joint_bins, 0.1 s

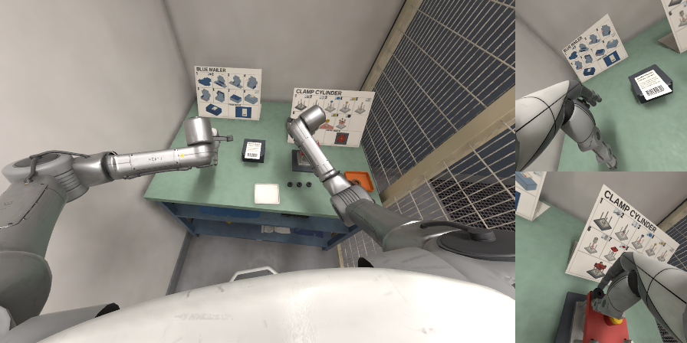R joints 30 19 -13 82 -2 -82 52, 726 -345 141, 0 2 -100, 83 -56 -1, 10, tips 16 32 134, 17 68 135, 7 47 71, -11 45 63. L joints 59 42 -77 112 29 -79 88, 643 82 209, 0 0 -100, -100 0 0, 104, tips 9 10 133, 25 -112 135, 6 -113 135, -11 -113 131. Torso joints 867. Base. Camera 129 -12 755, 57 -9 -82, -16 -99 0

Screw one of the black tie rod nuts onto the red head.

135 122 130 115 117 115 155 0 128 123 130 127 133 129 128 128 128 128 128 128 128 128 128 128 128 128 128 255 128 128 128 128 128 128 128 128 128 128 128 128 128 128 128 128
